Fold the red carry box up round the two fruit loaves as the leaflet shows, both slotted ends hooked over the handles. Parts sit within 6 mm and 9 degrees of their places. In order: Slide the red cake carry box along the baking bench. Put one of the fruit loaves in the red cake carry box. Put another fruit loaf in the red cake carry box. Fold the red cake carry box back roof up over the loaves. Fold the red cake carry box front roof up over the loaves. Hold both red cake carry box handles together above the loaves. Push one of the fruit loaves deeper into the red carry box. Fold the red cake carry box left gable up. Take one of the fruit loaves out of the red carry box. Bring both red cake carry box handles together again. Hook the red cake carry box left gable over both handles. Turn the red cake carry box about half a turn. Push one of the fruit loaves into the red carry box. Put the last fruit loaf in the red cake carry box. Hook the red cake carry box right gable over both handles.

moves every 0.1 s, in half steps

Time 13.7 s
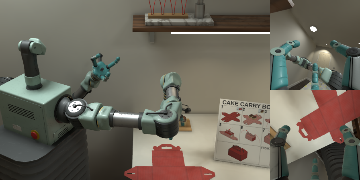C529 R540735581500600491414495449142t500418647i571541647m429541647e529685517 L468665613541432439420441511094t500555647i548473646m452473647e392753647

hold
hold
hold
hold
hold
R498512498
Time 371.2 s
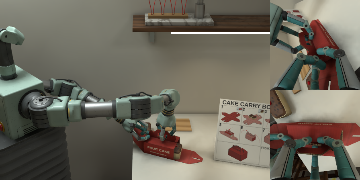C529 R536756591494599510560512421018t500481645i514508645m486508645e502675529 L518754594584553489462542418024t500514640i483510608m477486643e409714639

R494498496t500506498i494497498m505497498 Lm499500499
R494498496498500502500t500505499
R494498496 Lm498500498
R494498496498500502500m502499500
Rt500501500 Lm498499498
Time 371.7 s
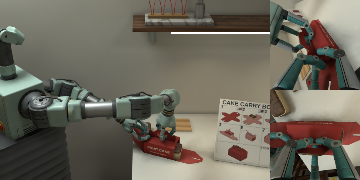C529 R536756590493599509560511421009t500486644i510505644m490505643e502674529 L518754594584553489462542418025t500514640i483510608m476486640e409714639

R494500496
R494500496498500500500 Lm498499498
Rt500501500m502500500
Ri498500500 Lm499500499
hold
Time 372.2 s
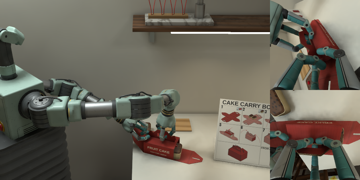C529 R535756590493599508560511421008t500487645i510505644m490505644e502674529 L518754594584553489462542418026t500514640i483510608m474485638e409714639

Rt500502500i497500500
Rm502499500
Ri497499499
Rt500502499i497499499m503499499
hold
L498496498
L502494494
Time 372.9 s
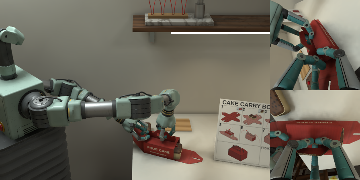C529 R535756589493599508560511421006t500488645i509504644m490505644e502674529 L518754594584553489462542418026t500514640i483510608m474485638e409714639

L507494490
L511494487
L511494487
R496498502500498500500
R496498502500496500500 L500494494500498500500
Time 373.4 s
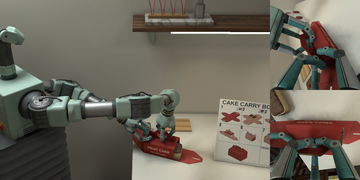C529 R535756589492599508560511421006t500488645i509504644m490505644e502674529 L520753592584553489462542418026t500514640i483510608m474485638e411714636

R496498502500492500500 L496496496500496500500m500500499
R496498502500488500500 L496496494500494500500m499500498
R496498504500484500500 L496498494500494500500
R498498504500482500500 L497496492500494500500m499500498
R498498506500482500500 L495496492500494500500
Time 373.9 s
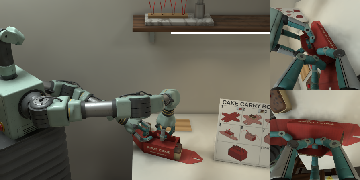C529 R535756590491599507566511426006t500488644i508504644m490506644e502674531 L520753591584554492465542417028t500514640i483510608m472483637e412715634

R498498506500482500500 L495496492500492500500
R498498504500482500500 L496498494
R498498504500486498500 L496498494500494500500
R498498504500488498500
L496496496500496498500
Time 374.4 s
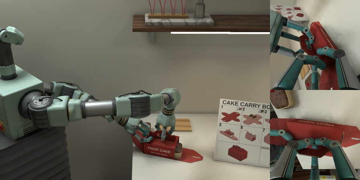C529 R535756590491599505574510433005t500488644i508504643m489505644e502674532 L520753590584554495468542415029t500514640i483510608m471482636e412716632

hold
Ri499500500
hold
hold
Lt500505500m506506503
Lm506508503
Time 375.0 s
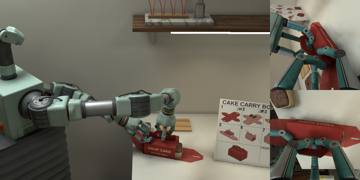C529 R536756591491599505575510435005t500488644i507504644m489505644e502674533 L520753590585553496470543415029t500515640i483510608m472482637e412717631

Lm505509503
Lm505509503
Lm506508502
R496498502 Lm507506502
Lm509503502
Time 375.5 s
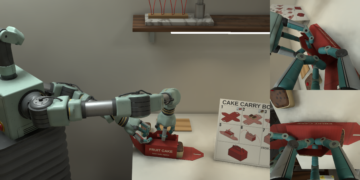C529 R536756591491599505575510435005t500489644i508504644m490506644e502674533 L520753590585553496470543415026t500519640i483510608m477490644e412717631

Lm510500502
Lm511499501
Lm511500501
Lm507501501
Lm501503500
Lm495506498
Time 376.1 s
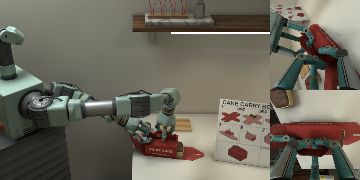C529 R536756591491599505575510435005t500489644i508504644m490506644e502674533 L520753590585553496470543415022t500519640i483510608m486486648e412717631

Lm487507498
L494496502m485508498
L488490505500502500500m485507497
L477482512500504498500m491505497
Rt500499501i500501501m502499500 L462474519498506496500m497502498e482492549
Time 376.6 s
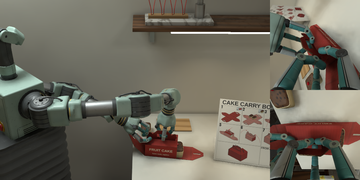C529 R536756591491599505575510435005t500489644i508503644m489506644e502674533 L519752590585553495469543415029t500519640i483510608m471493645e411716633

Ri501502501m501500500 L444468524498506494500m507498501e469502562
Rm502499500 L424462522499500490500m511495502e455518565
Rt500501500i499501500m503498499 L408464517499496488500m509496502
L397466514499492484500
Rt500502499i497500499m504497498 L391474514499492482500
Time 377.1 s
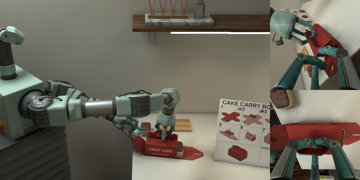C529 R536756591491599505575510435005t500488645i508503644m490506645e502674533 L505745594588547495472544415025t500519640i483510608m480489646e402721645

Rt500502499 L385486515500490478500e415572534
L392512516500492478500e412574525
L413544513500494480500e415572514
L449566508499496484500e434560499
L492576503501498488500e465542485
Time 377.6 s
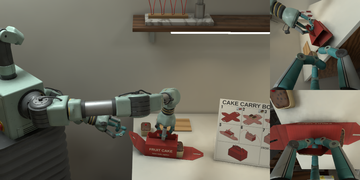C529 R536756591491599505575510435005t500489645i508503644m490506645e502674533 L486749597594534499482547414024t500519640i483510608m481489646e384736650

Rm504498498 L532558500501500492500e502514478
L561528495500504496500e534488478
L575498492500506498500e554468482
Ri497501499 L577482490500508500500e561456485
L571480489500510500500e559454486
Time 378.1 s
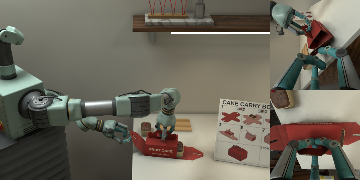C529 R536756591491599505575510435004t500489645i508503644m490506645e502674533 L497756596595531497482548414024t500519640i483510608m481489646e390735646

L565484491500510500500e553456486
L553492490500508500500e543464485
L543496493500506500500
L528500496500504500500
L514498497m499500500
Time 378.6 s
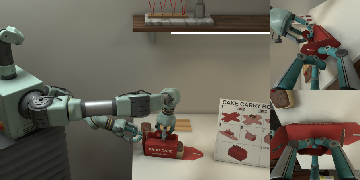C529 R536756591491599505575510435004t500489645i508503644m490506645e502674533 L508754594595531492477548415024t500519640i483510608m481489646e398729643

hold
hold
Lm499500501
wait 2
Ri496502499m505498498 Lm501500500
L498498500m502500499
hold
Lm502500498
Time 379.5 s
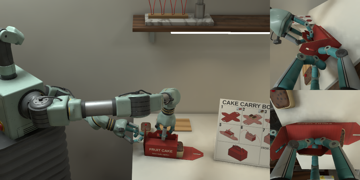C529 R536756591491599505575510435004t500489645i508503644m490506645e502674533 L509755594595531492477548415024t500519640i483510608m481489647e398728642

L498498500
Lm499500500
hold
Lm498500502
L498498500m497499503
R496500498 L500498498502500500500m497499503
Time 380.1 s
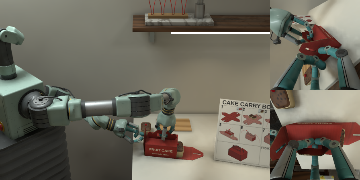C529 R536756591491599505575510435004t500489645i508503644m490506645e502674533 L509755594595531492477548415025t500519640i483510608m480489647e398728642

R496500496 L502500496506500500500
L506500494510498499500m500500499
R496500494 L509500493512496499500m503501498
R497500492 L511500493512496499500m503501496
R495500492 L510498495512496499500m504501496
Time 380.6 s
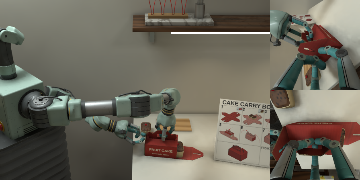C529 R536756590491599505575510435004t500489645i508503644m490506645e502674532 L511755593595531495478553418025t500519640i483510608m480489647e400728639

Rt500501500 L506494496m504500496
R496500494 L504492496m502500499
Lt500499499m500499502
Lt500499497m498499503
Lm496499504
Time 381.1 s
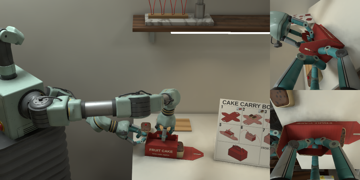C529 R536756590492599505575510435004t500489645i508503644m491506645e502674531 L512755592595531497479556420022t500518639i483510608m483489645e401728638

Lt500500499m495499504
Lt500500501m493498504
Lm491497504
Lt500500501m489497503
R494500498500500502500t500502499 L502498500498496500500t500501501m488496503
